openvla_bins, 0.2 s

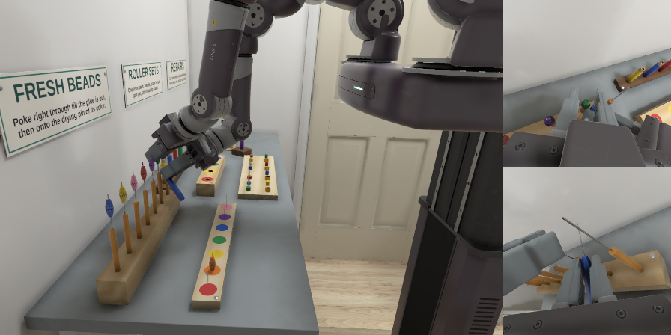R -213 15 808, -78 56 -27, -16 25 96, 14. L -228 -32 774, -67 43 60, 53 -30 80, 25. Base. Camera 421, 3 -94 -34

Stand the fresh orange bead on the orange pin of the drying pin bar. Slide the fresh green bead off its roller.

128 128 128 128 128 128 0 128 128 128 128 128 128 68 128 128 128
